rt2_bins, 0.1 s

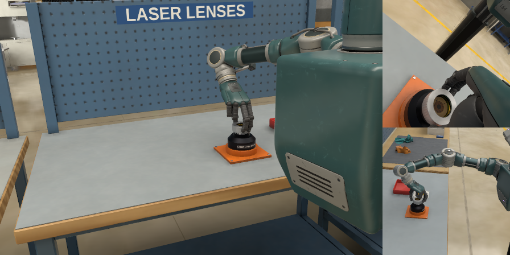R 575 -162 97, 0 -1 -100, -99 15 0, 58, tips 18 8 125, 24 82 126, 6 80 125, -10 43 56, -22 42 51. Base. Camera -269 458 432, 84 -44 -31, -48 -88 -4

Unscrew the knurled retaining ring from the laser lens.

0 128 128 127 128 128 85 75 127 130 128 128 128 128 128 128 128 128 127 129 128 129 129 128 128 128
